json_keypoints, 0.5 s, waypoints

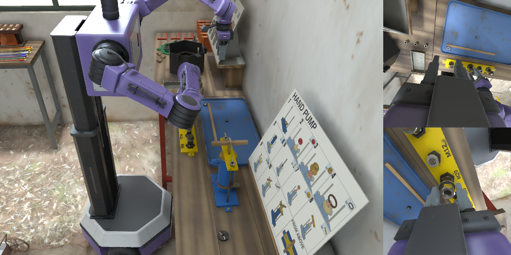R 339 -19 76, 0 0 -100, -98 21 0, 40. L 486 187 270, 0 0 -100, 9 -100 0, 36. Base. Camera 339 -1198 931, 1 79 -62, 100 0 2
{"right": {"points": [339.2, -18.8, 195.6, 368.3, -25.2, 75.6, 309.5, -12.7, 75.7]}, "left": {"points": [485.5, 187.0, 390.3, 488.2, 158.4, 270.4, 483.0, 214.7, 270.2]}, "base": [0.0, 0.0, 0.000]}

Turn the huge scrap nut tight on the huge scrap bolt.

{"right": {"points": [339.2, -18.6, 195.3, 349.1, -18.5, 75.3, 329.0, -19.2, 75.4]}, "left": {"points": [485.6, 186.8, 390.1, 488.3, 158.4, 270.2, 483.3, 214.7, 270.0]}, "base": [0.1, 0.0, 0.000]}
